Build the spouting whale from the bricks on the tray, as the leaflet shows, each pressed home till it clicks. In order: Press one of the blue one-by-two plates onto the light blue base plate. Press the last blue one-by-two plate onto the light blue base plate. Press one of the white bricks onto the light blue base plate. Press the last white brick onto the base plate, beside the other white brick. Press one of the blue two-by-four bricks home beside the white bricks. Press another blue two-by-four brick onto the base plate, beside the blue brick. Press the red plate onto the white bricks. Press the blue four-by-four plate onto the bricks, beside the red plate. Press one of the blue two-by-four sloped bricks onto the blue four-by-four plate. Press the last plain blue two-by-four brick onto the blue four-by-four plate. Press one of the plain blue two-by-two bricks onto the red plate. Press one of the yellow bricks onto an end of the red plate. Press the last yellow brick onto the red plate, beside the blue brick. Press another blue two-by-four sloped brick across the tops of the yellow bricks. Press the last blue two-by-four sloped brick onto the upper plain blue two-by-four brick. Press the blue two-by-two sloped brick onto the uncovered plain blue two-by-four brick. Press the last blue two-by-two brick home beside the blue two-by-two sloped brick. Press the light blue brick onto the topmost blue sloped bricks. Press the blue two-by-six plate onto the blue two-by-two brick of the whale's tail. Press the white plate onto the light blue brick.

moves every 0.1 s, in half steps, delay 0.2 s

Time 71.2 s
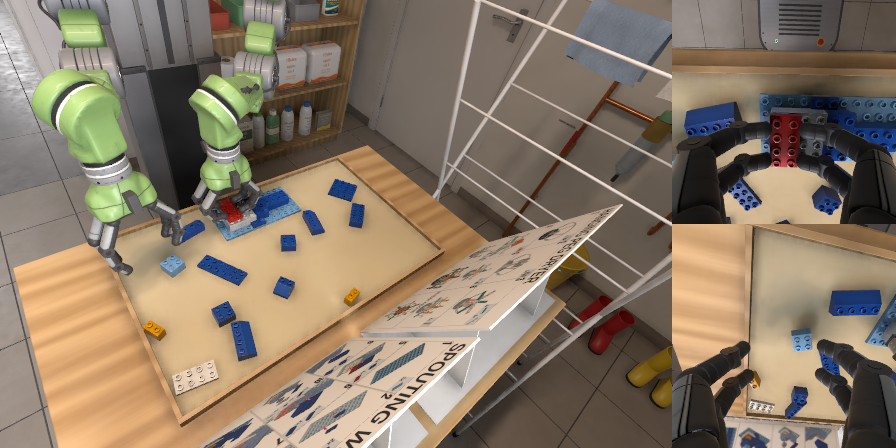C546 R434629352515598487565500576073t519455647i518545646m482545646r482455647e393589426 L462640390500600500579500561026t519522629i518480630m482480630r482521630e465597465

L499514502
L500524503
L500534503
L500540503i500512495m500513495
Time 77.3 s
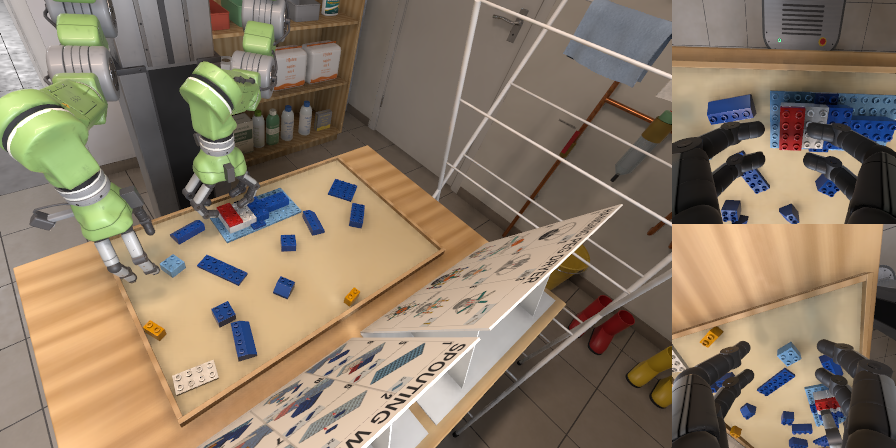C546 R432629349516598512444499583073t519455647i518545646m482545646r482455647e397582413 L459634386500600500579500562050t519534634i518467635m482467635r482534635e464594460

R496498495498394499500 L478500486i500492507m500492506r500508506
R496496495498394499500e518470473 L480502490i500495503m500496503
R496498495500394500500 L486510495
R496496495498394499500e518482483 L494526498t500501500
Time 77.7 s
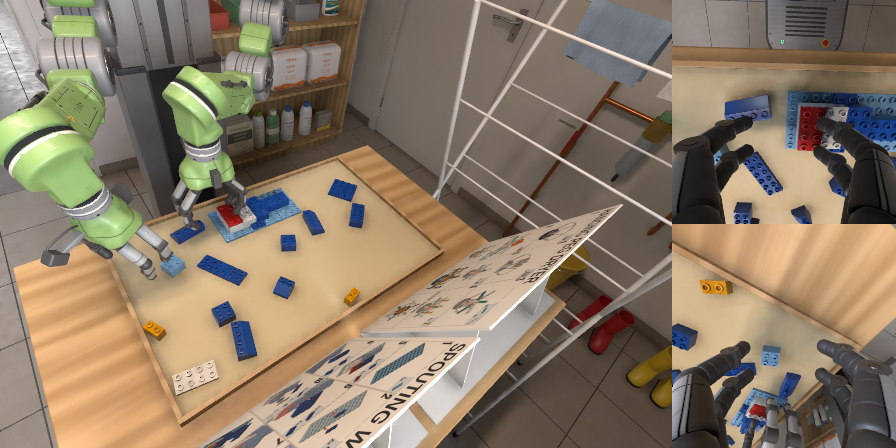C546 R431628347504598520402500519073t519455647i518545646m482545646r482455647e400576406 L454635383500600500579500562073t519544647i518455646m482454646r482546646e462594456

R496496495498396499500e509498495 L499538502t500502500e501510508
R497498498500406500500 L500550507t499501501i500502500m500503500r500496501
R499500494499420502500 L501556511t499499501i500499500m500500499r500499500
R501504496500444500500 L505556514t499497502i500499500m500499500
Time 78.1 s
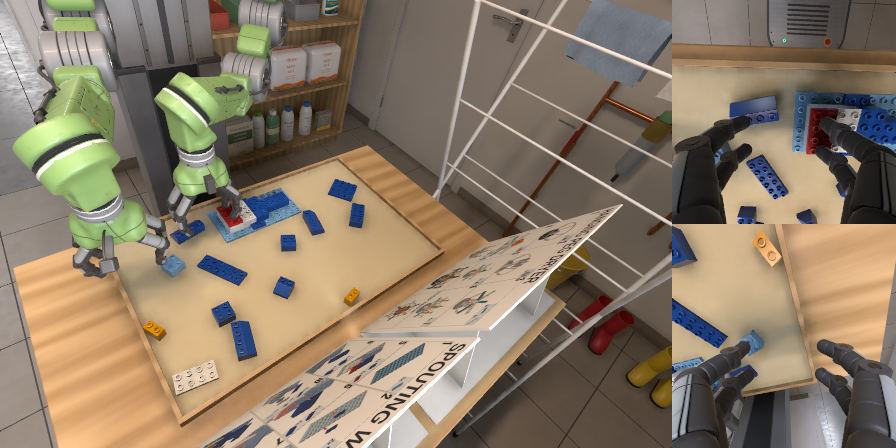C546 R429627346490598517416501446073t519455647i518545646m482545646r482455647e403573404 L453637381502600501578498562078t519548645i518454647m482454647r482546646e461593454

R502500494500466500500 Lt499496503i500499500m500499500r500499500
R502500497500484500500 L507552513
R503500500500494500500 L507548513t499494504
L509528515t499493504r500497501
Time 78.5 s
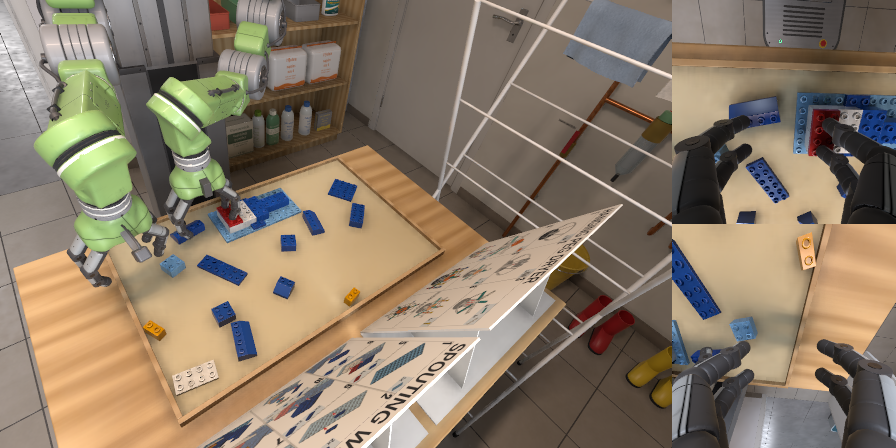C546 R429628345485598513435500424073t519455647i518545646m482545646r482455647e404572405 L452637381504600504578494562080t519550644i518454647m482454647r482548646e461592452

L510508513t499492504
L508496509t500493503
L507488508r500500499
L504488505r500501500
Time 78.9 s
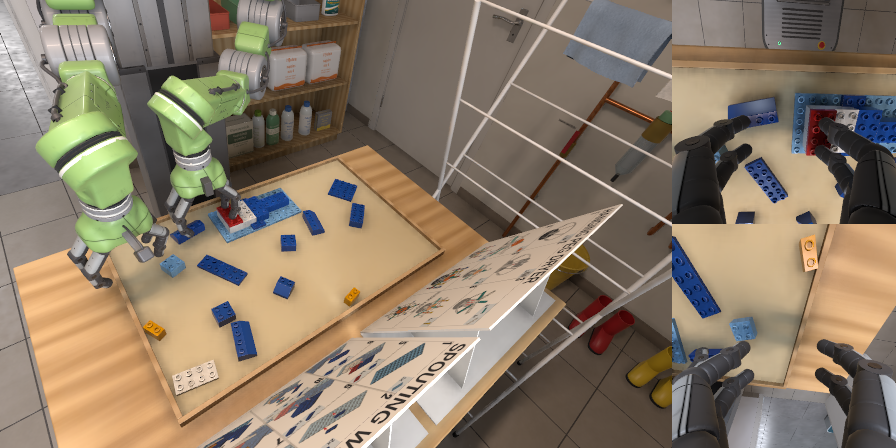C546 R429628345485598513436501423073t519455647i518545646m482545646r482455647e404572406 L453636382502600504578496562075t518545648i518454647m482454647r482545647e461592454

Lt500501499r500501500
Lt500504498
hold
R502500501500502500500 L503498502t500500498i500503499m500503499r500497499
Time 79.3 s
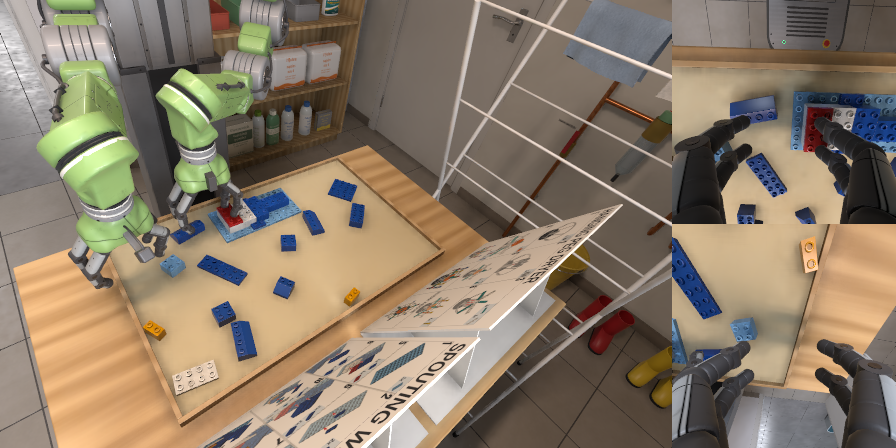C546 R429628345485598513436500423073t519455647i518545646m482545646r482455647e404571406 L453635382500600501579500562074t518544648i518454647m482454647r482546647e462593456

R503498502500512500500 L513496510499498502500t500496496i500505496m500505496r500495497
R502498507500524500500 L527494521500494500500t500495495i500505495r500495495
R503498510500546500500 L553492536500486500500t500496500i500506500m500507498r500494500
R505498514500568500500 L577492551500482500500t500499499i500500499m500501499r500499498
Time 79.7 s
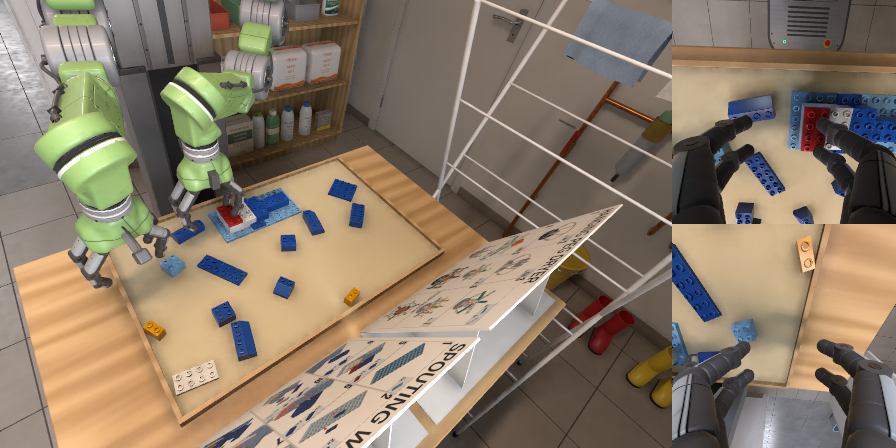C546 R429628345486598514429501430073t519455647i518545646m482545646r482455647e404572405 L456634384500600500577500563066t518541644i518459643m482459643r482541644e463593458

R507498518499588502500 L597494564500478500500t500500499
R507502520500600500500 L608496570500474500500m500498499
R510502520500604500500 L612500574501472498500
R508502519500604500500 L612504574501472498500
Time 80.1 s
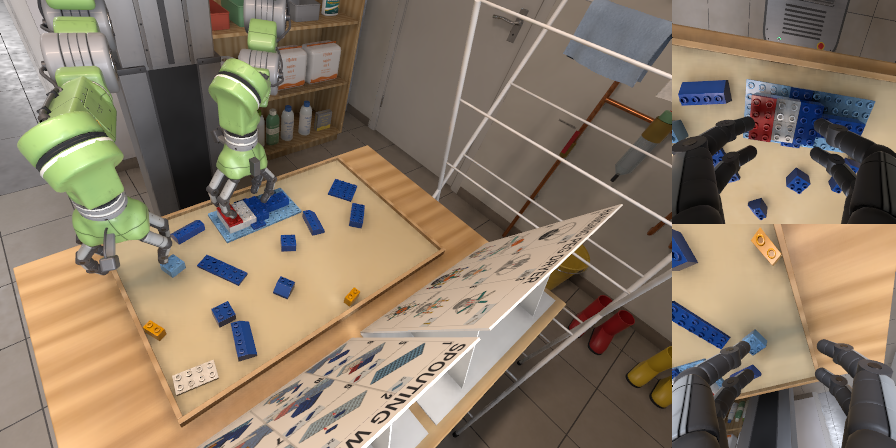C546 R431628348497598519401500484073t519455647i518545646m482545646r482455647e402576406 L476633396499600499566501575064t518540642i518460642m482460642r482540642e469595469

R507502520500606500500e482532527 L612506574501474498500
R509504522502606501500e482526534 L612508574503474500500
R509504522502606501500 L612510574503472500500
R508506519500606500500 L614514572502472497500
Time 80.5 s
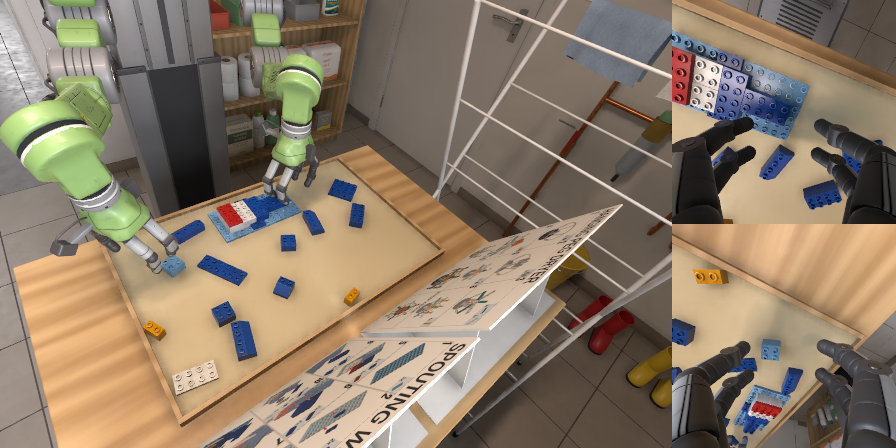C546 R433629352512598516419500558073t519455647i518545646m482545646r482455647e398584412 L499634411499600499550501587065t518540642i518459642m482460642r482540642e473596480

R508506519500606500500e485550539 L603514566502476497500
R510506520501604498500 L587514557501480498500e511478516
R511506521501604498500e493524522 L564516542501484498500e507474510
R510504523500604500500 L540514526500490497500
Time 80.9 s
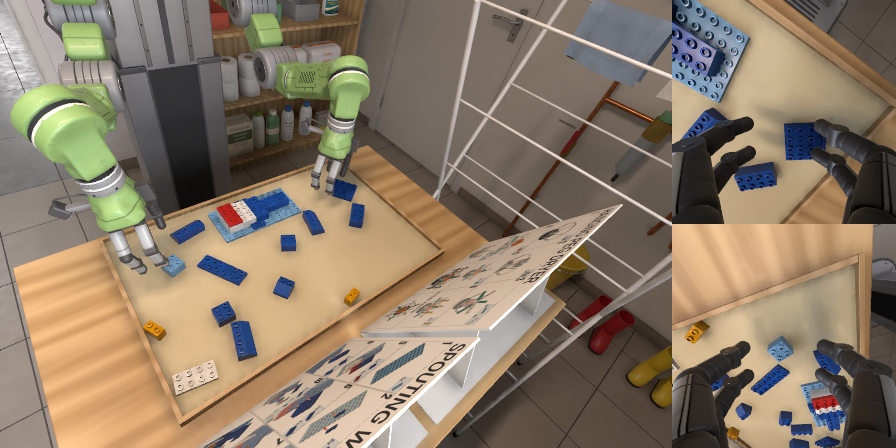C546 R435630356520598503484500599073t519455647i518545646m482545646r482455647e395595421 L521637425499600500534501594065t518540642i518459642m482460642r482540642e476596484

R507508520500596500500 L517510513
R506506515500582500500
R505506509500558500500
R504506508501534498500
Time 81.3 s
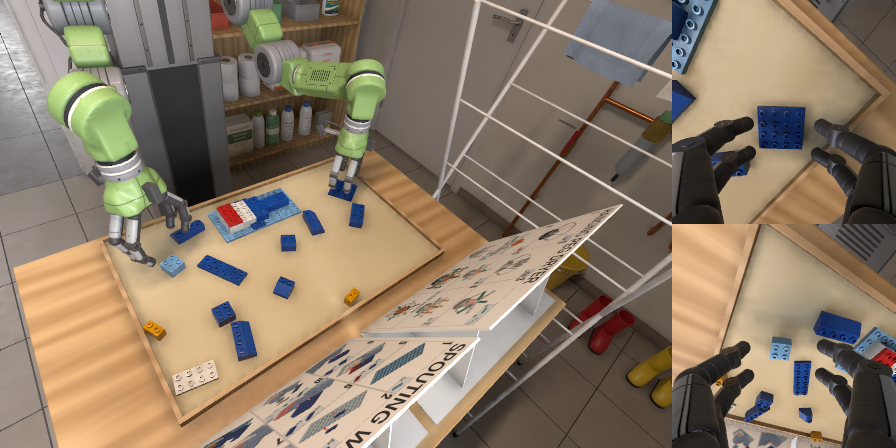C546 R437632359517598489551500586073t519455647i518545646m482545646r482455647e393601428 L527639429499600500530501596065t518540642i518459642m482460642r482540642e477595485

R502504504501516498500e504518495 Le500498500
R499500502
hold
hold
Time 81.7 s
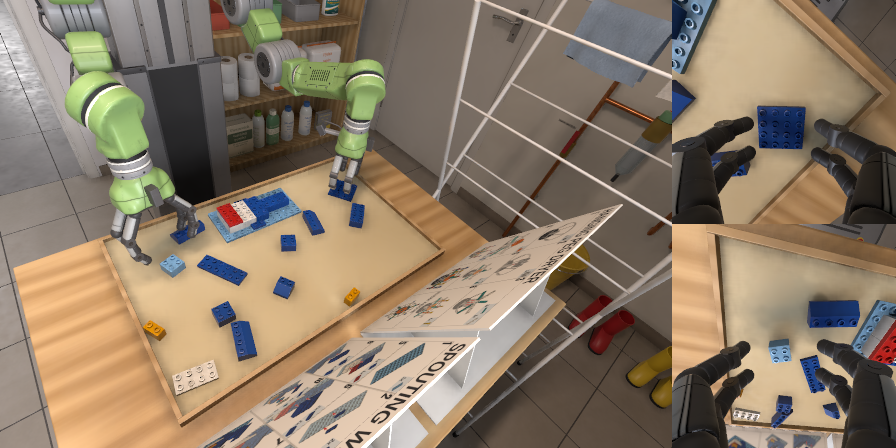C546 R438633360516598487564500576073t519455647i518545646m482545646r482455647e393604428 L527639429500600500530500596065t518540642i518459642m482460642r482540642e477595485

hold
hold
R499500502
L498500499
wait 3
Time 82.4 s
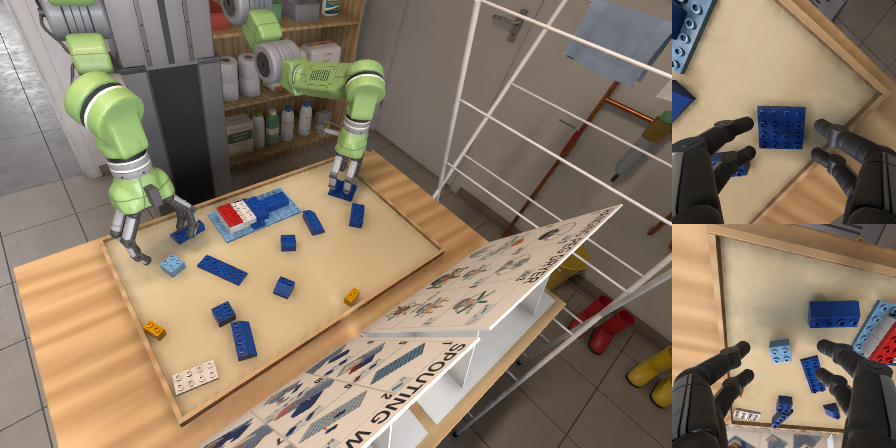C546 R438633360516598487564500577073t519455647i518545646m482545646r482455647e393604428 L527639428500600500530500596065t518540642i518459642m482460642r482540642e477594485

L500516500
L501534498
L500536497
L498528499
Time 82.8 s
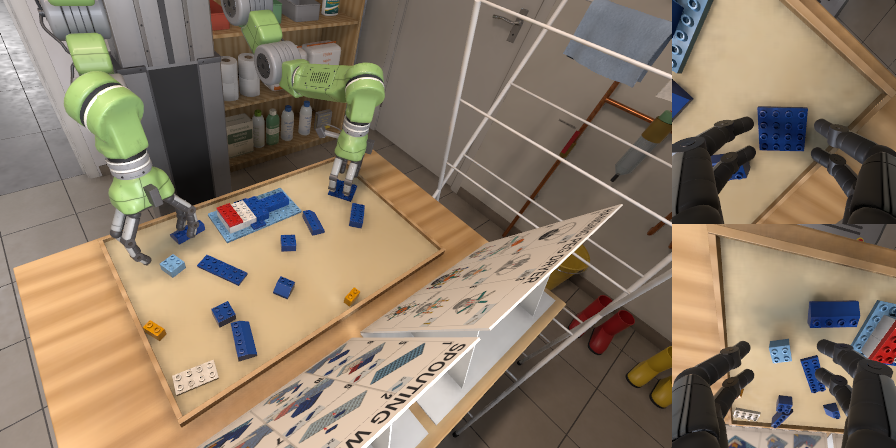C546 R438632360516598487564500577073t519455647i518545646m482545646r482455647e393604428 L527643428500600500530500596065t518540642i518459642m482460642r482540642e477596485

L499514502
hold
hold
R500500500
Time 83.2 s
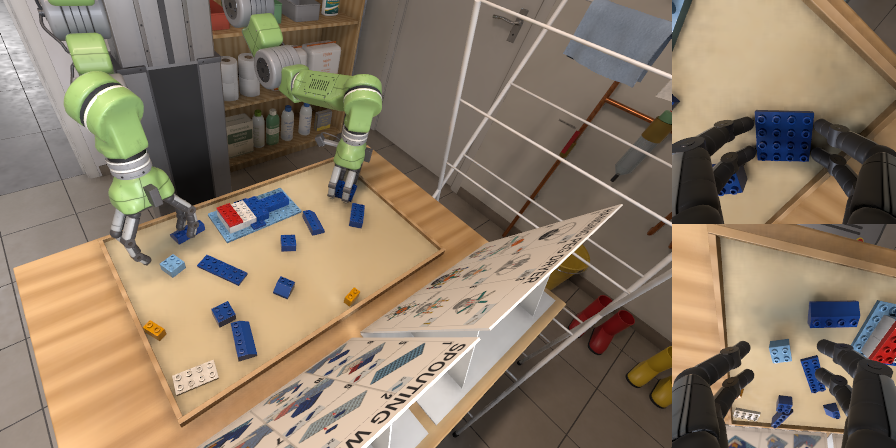C546 R438632360516598487564500577073t519455647i518545646m482545646r482455647e393604428 L527646428500600500529500596065t518540642i518459642m482460642r482540642e477598484

Lt500498497i500503496m500503496r500497496
R503496510 L498508503t500494493i500509489m500508489r500492489
R507494520 L499508502t500490491i500507495m500506495r500494495
R515498537 L499504502t500490498i500505502m500505502r500494502
R519506550 Lt500498505
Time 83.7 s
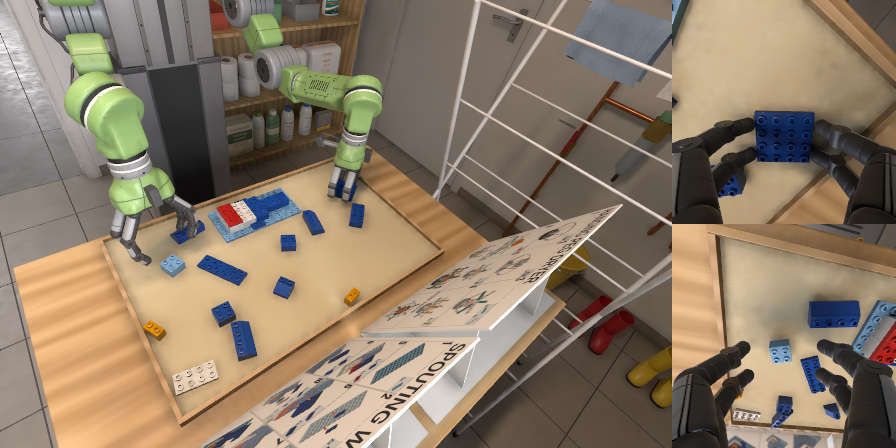C546 R439632361516598487564500577073t519455647i518545646m482545646r482455647e392604429 L527647428500600500530500596057t518538637i518465635m482464635r482536635e477598485

R524512557 Lt500501506i500503504r500496504
R526514555
R519514540502500501500 Lt500499499i500506497m500506497r500494497
R512512524 Lt500497498i500507496m500507496r500492496
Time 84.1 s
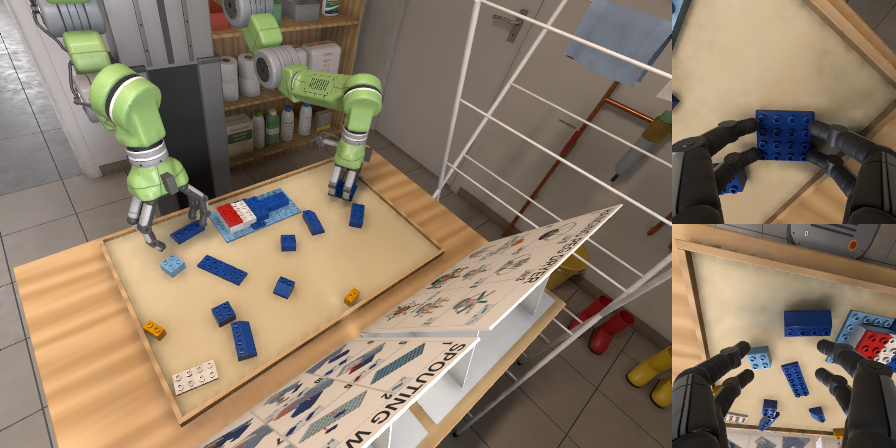C546 R443634372516598487564500577073t519455647i518545646m482545646r482455647e389606435 L527646428500600500530500596052t518533639i518466640m482466640r482535640e477598484

R507508510
R504502505 Lt500495498i500508497m500508497r500490497
Li500509497m500510497r500489497
Lt500494498i500510497m500511497r500488497
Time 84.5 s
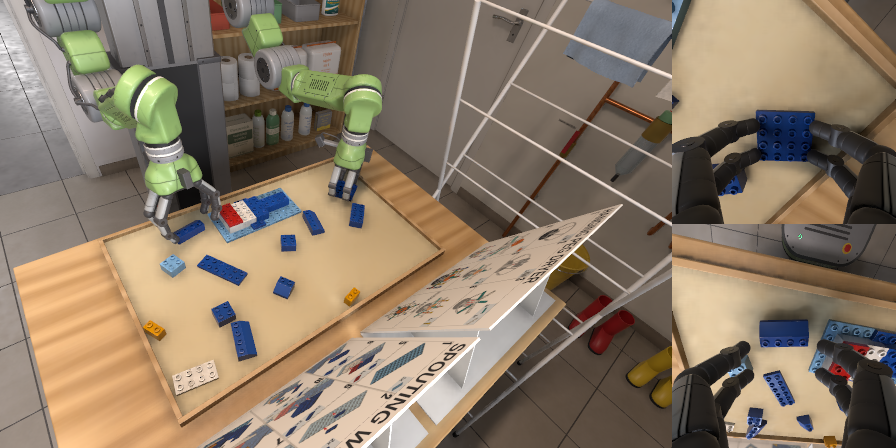C546 R445636376515598487564500576073t519455647i518545646m482545646r482455647e388606436 L527646428500600500529500596051t518534637i518467637m482466637r482535637e477598484

L498504503t500493498i500511497m500512497r500487496
L498500503t500492498i500512497m500513496r500486496
L494488501502504501500t500491498i500513497m500514496r500485496
L488476496500512500500t500490497i500515496m500515495r500484495
L471472488500528500500t500493498i500510497m500511497r500488497
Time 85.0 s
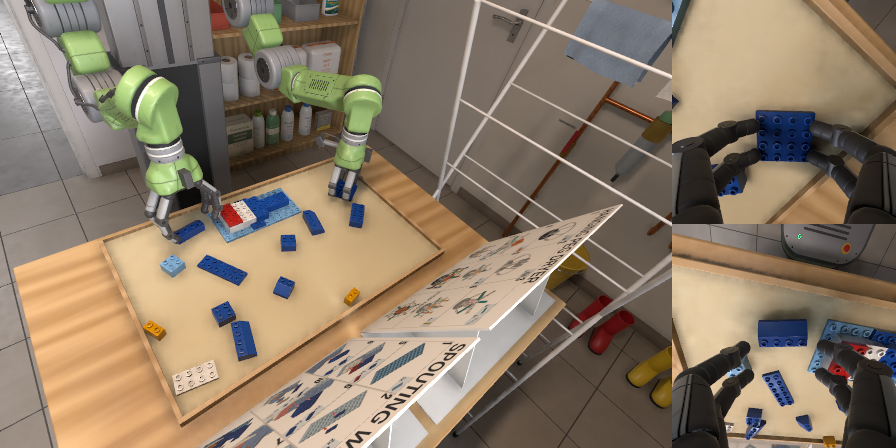C546 R445636376515598487564500576073t519455647i518545646m482545646r482455647e388606436 L527646428500600500530500595051t518534637i518467637m482467637r482534637e477597484

L457474480500546500500t500497500i500504499m500505499r500494499
L443474469500566500500
L431476462500578500500
L423478459499584502500
